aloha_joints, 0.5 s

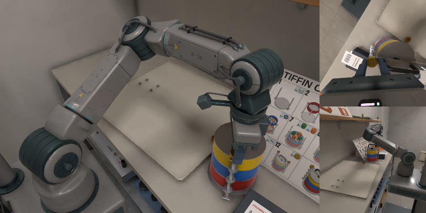R joints -16 63 -103 105 61 95 134, 410 -289 205, 0 0 -100, 73 68 1, 34. Torso joints 514. Base. Camera 55 -482 668, 45 62 -64, 79 -62 -5
[-0.285, 1.104, -1.798, 1.831, 1.066, 1.653, 2.338, 0.31, 0.514, 0.000, 0.000, 0.000]

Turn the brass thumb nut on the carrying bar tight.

[-0.314, 0.916, -1.649, 1.823, 0.917, 1.486, 1.328, 0.31, 0.514, 0.000, 0.000, -0.001]
